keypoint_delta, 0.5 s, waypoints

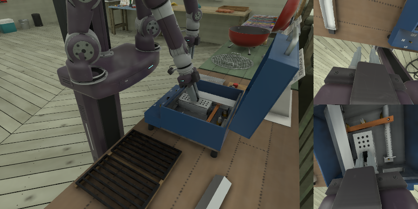R 169 438 703, 37 92 -11, -53 11 -84, 13. L 188 376 1033, 0 100 0, -53 0 -85, 28. Base. Camera 594, 0 56 83, 100 0 0

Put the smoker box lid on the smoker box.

R507503511480505470494498492 L500500500499500500499500500 B500500500
